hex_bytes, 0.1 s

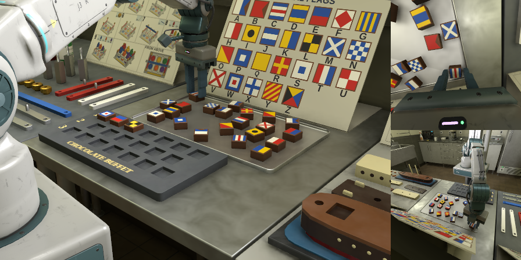R -4 394 1141, 1 100 0, -62 0 79, 38. Camera 423, -1 41 91, 100 2 0

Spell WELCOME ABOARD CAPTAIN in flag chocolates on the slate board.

7FE803805800800800A85
